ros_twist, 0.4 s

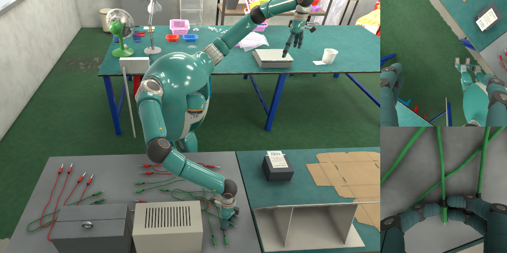R 571 -301 0, 12 3 -99, -20 98 1, 9, tips 0 -13 129, 12 13 129, -12 13 131. L 398 382 521, 0 0 -100, 0 -100 0, 126, tips 0 75 145, 12 -74 147, -12 -74 147. Base. Camera 811 -860 1052, -49 58 -65, 75 66 2

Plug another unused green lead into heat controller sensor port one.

right_twist: {linear: {x: 0.000, y: 0.000, z: 0.000}, angular: {x: 0.00, y: 0.00, z: 0.00}}
right_gripper: {position: 0.007}
right_thumb: {thumb_x: 0.000, thumb_y: 0.000, thumb_z: -0.004}
right_index: {index_x: 0.000, index_y: -0.007, index_z: 0.000}
right_middle: {middle_x: 0.000, middle_y: -0.003, middle_z: -0.003}
left_twist: {linear: {x: -0.001, y: 0.001, z: 0.001}, angular: {x: 0.00, y: 0.00, z: 0.00}}
left_gripper: {position: 0.126}
left_thumb: {thumb_x: 0.000, thumb_y: 0.000, thumb_z: 0.000}
left_index: {index_x: 0.000, index_y: 0.000, index_z: 0.000}
left_middle: {middle_x: 0.000, middle_y: 0.000, middle_z: 0.000}
cmd_vel: {linear: {x: 0.000, y: 0.000}, angular: {z: 0.000}}
